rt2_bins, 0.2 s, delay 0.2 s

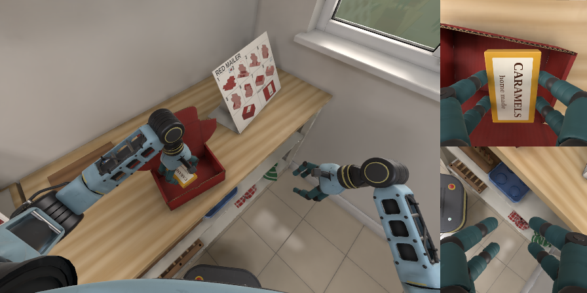R 418 -221 127, 24 50 -83, 96 0 28, 36, tips 19 -26 131, 19 26 131, -19 27 131, -19 -27 131. L 420 168 122, -1 1 -100, -75 66 1, 52, tips 19 33 130, 19 -35 131, -19 -35 131, -19 34 131. Base. Head 6 54. Camera 126 7 690, 58 6 -81, 10 -99 0

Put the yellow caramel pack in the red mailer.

0 128 128 128 128 128 128 172 128 128 128 128 128 128 128 128 128 128 128 128 130 126 93 128 128 128 171 128 128 128 128 128 128 128 128 128 128 128 128 128 128 128 128 128
